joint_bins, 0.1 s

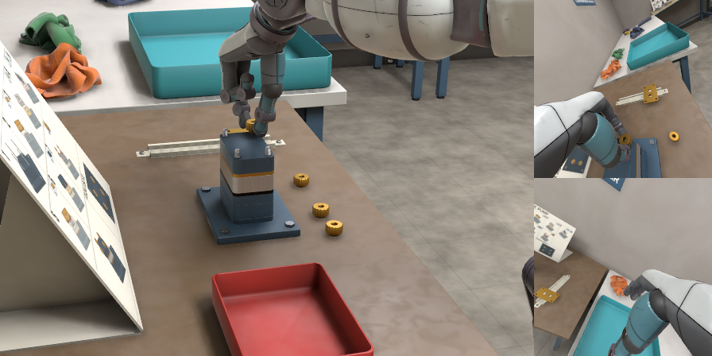R joints 30 106 -4 127 85 -58 42, 545 -429 445, 0 0 -100, 100 0 0, 119, tips 21 -14 152, 30 130 154, 6 130 155. L joints 81 49 -77 102 77 -50 -8, 693 117 135, 0 0 -100, -54 84 1, 7, tips 20 -38 153, 24 -77 154, 9 -54 81. Torso joints 523. Camera 837 1342 585, -12 -91 -40, -99 13 1

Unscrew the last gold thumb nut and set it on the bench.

128 128 128 128 128 128 128 255 128 128 128 128 128 128 128 128 128 124 128 130 135 102 122 168 0 128 128 128 128 128 128 128 127 128 128
